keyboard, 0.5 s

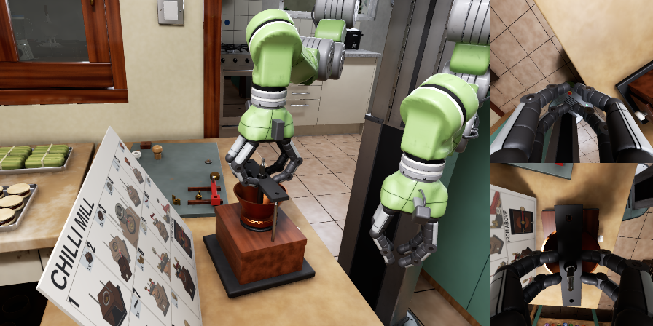R 46 306 588, -1 100 0, 93 0 36, 27, tips 18 -22 130, 18 20 129, -18 20 130, -18 -22 130. L 275 374 481, 0 100 0, -94 0 33, 4, tips 18 10 147, 18 -10 147, -18 -10 147, -18 10 147. Base. Camera 490, 2 42 91, 100 -5 0

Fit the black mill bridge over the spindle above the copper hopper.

R> f12 x15 thumb 0 1 -2 index 0 1 1 L> x1
